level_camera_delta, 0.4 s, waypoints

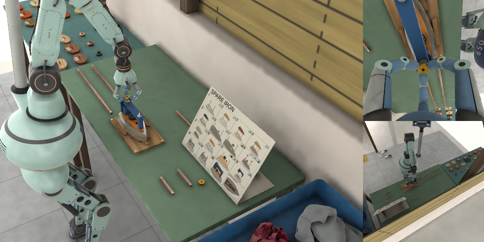R -238 1105 1516, 0 100 0, -97 0 25, 21, tips 0 -19 132, 16 8 132, -16 8 132. Base. Camera 1246, 0 63 78, 100 0 0

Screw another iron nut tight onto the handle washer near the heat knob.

R500504500500500500485t500504498i495498497m505498497 B499500500
